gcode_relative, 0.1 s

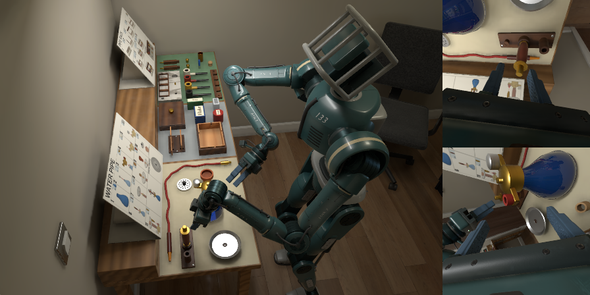R 401 33 191, 74 42 -52, -32 -46 -83, 102. L 558 181 176, 34 -16 -93, 29 96 -5, 41. Base. Camera 563 926 1291, -9 -70 -71, -99 13 0

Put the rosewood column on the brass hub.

T1 G91 G1 X2.6 Y-2.9 Z-9.8 A-7.1 B-6.5 C5.2 S101.9
T2 G91 G1 X8.1 Y-1.5 Z1.7 A-0.9 B3.7 C9.7 S41.3
